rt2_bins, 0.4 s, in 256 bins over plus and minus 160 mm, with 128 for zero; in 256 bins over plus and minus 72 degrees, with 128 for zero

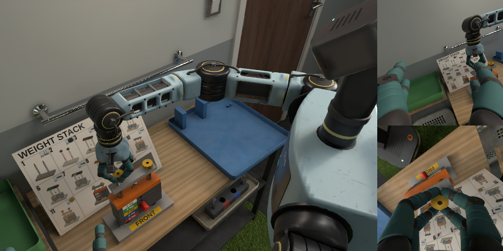R 531 35 238, 0 -1 -100, 86 51 0, 1, tips 20 -8 129, 19 9 129, -19 8 130, -19 -10 130. L 444 323 416, 77 -63 -7, -62 -72 -32, 112, tips 19 66 131, 19 -66 131, -19 -66 131, -19 66 131. Base. Camera 190 451 871, 24 -71 -66, -94 -34 3

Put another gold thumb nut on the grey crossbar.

0 129 133 123 128 128 128 255 128 128 128 128 128 128 128 128 128 128 128 128 128 128 128 128 128 128 0 128 128 128 128 128 128 128 128 128 128 128 128 128 128 128
